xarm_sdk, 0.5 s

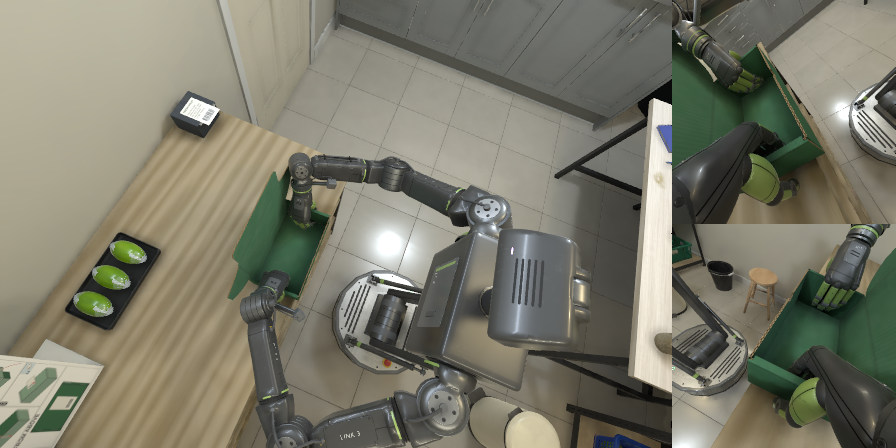R 478 -143 873, -27 -19 -94, -7 98 -18, 13, tips 13 30 123, 16 57 125, 4 58 125, -13 58 121, -30 56 110. L 469 126 886, -4 17 -98, -11 98 18, 30, tips 15 -22 125, 21 -66 126, 4 -67 125, -12 -68 122, -28 -68 109. Base. Camera 348 190 1885, 5 -32 -94, -92 -39 9
right.set_servo_cartesian([478.2, -142.9, 873.1, -169.2, -16.4, -179.2])
right.set_gripper_position(112)
right.move_thumb(13.2, 30.3, 123.3)
right.move_index(16.0, 57.4, 124.6)
right.move_middle(4.3, 58.4, 124.7)
right.move_ring(-12.8, 58.0, 121.1)
right.move_little(-29.6, 56.4, 109.7)
left.set_servo_cartesian([468.6, 125.9, 885.5, 169.9, -1.1, -173.2])
left.set_gripper_position(266)
left.move_thumb(15.2, -21.6, 124.7)
left.move_index(21.1, -65.9, 125.7)
left.move_middle(3.9, -67.3, 125.3)
left.move_ring(-12.4, -67.7, 121.7)
left.move_little(-27.5, -67.6, 109.2)
base.move(0.0, 0.0, 0.0)

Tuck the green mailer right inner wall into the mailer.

right.set_servo_cartesian([474.1, -145.5, 859.7, -168.5, -19.7, -180.4])
right.set_gripper_position(101)
right.move_thumb(14.3, 31.2, 122.3)
right.move_index(15.7, 56.9, 124.5)
right.move_middle(4.5, 57.7, 124.5)
right.move_ring(-12.5, 57.6, 120.8)
right.move_little(-29.4, 57.3, 109.7)
left.set_servo_cartesian([470.6, 124.1, 881.9, 176.6, -3.5, -173.5])
left.set_gripper_position(113)
left.move_thumb(15.3, -32.7, 124.6)
left.move_index(21.1, -59.6, 125.5)
left.move_middle(3.9, -62.6, 125.3)
left.move_ring(-12.4, -62.7, 121.7)
left.move_little(-27.5, -63.6, 109.2)
base.move(0.1, 0.0, 0.0)
